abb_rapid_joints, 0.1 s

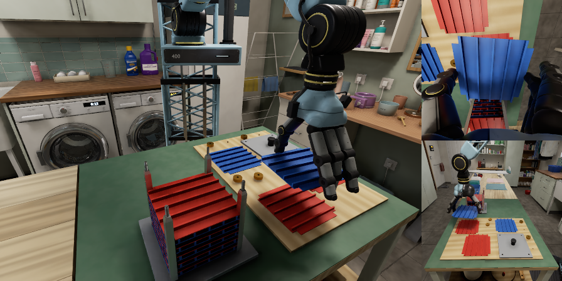R joints -19 53 1 84 -2 42 4, 787 267 140, 1 0 -100, 96 30 1, 144, tips 0 -86 176, 30 105 172, 0 82 178, -30 107 171. Torso joints 702. Base. Camera 1213 17 413, -89 7 -44, 7 100 1
MoveAbsJ [-19.3,53.4,1.3,83.7,-1.6,42.3,4.0], vmax, fine, tool0;
g_MoveTo 144.2;
Set_thumb [0.0,-85.7,176.3];
Set_index [30.3,105.2,171.5];
Set_middle [0.0,81.8,178.3];
Set_ring [-30.3,107.0,170.9];
Set_torso [701.9];
Set_base [0.0,0.0,0.0];

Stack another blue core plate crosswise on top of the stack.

MoveAbsJ [-20.2,49.6,-3.0,83.9,2.9,46.5,16.4], vmax, fine, tool0;
g_MoveTo 129.6;
Set_thumb [0.0,-71.4,179.9];
Set_index [30.3,99.9,174.1];
Set_middle [0.0,61.7,182.1];
Set_ring [-30.3,105.8,171.0];
